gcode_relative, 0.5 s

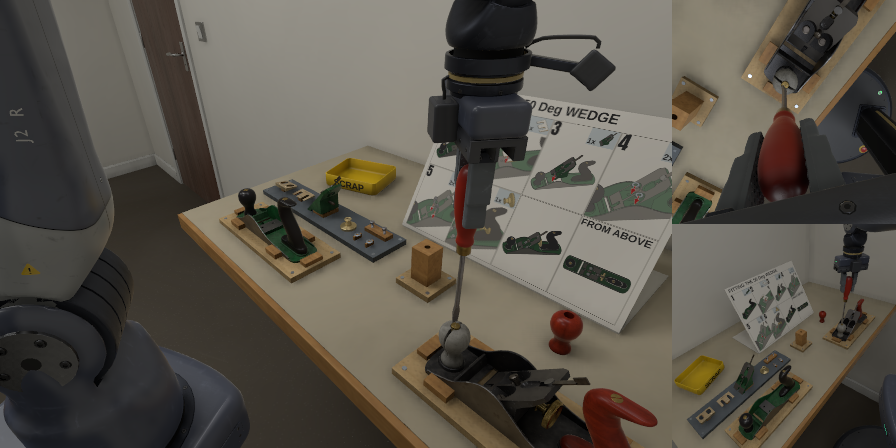R 306 -325 250, 0 1 -100, -92 -39 -1, 28. Base. Camera -90 -360 464, 77 37 -51, 40 -92 -7

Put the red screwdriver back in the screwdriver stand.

G91 G1 X82.0 Y35.2 Z8.6 A-0.2 B0.1 C-13.0 S0.4
